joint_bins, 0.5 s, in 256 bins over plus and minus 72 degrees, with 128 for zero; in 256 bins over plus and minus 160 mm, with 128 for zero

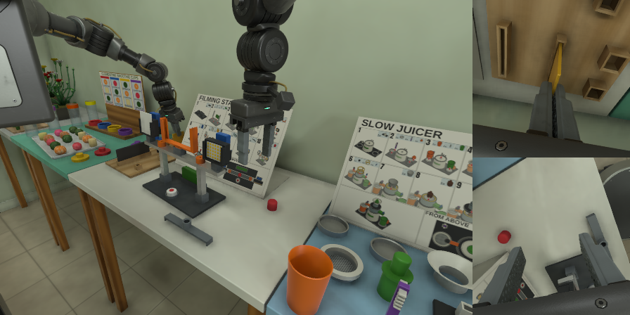R joints 109 33 -122 119 -63 4 82, 461 -243 238, 0 0 -100, -100 0 0, 61. L joints 80 44 -112 78 -49 -14 136, 609 414 82, 29 6 -96, -21 98 0, 2. Torso joints 847. Base. Camera 109 -587 448, 60 69 -41, 76 -64 2

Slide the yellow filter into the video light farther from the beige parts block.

128 128 128 128 128 128 128 141 139 132 129 140 117 128 134 0 128 128 128 128
